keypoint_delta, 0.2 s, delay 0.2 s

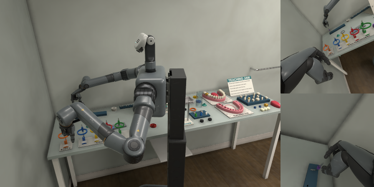R -595 764 1622, -2 99 -14, -98 1 18, 13, tips 17 26 123, 25 67 125, 6 44 75, -13 40 67. L -402 647 924, 0 100 0, 50 0 -87, 13, tips 17 -26 123, 25 -67 125, 6 -44 75, -13 -41 67. Base. Camera 1754, -2 40 92, 100 4 0

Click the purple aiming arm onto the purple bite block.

R498537498505500500496500500t500500500i500501500m500501499r500500500 L500500500498500504502500496t500500500i500500500m500500500r500500499 B500500500
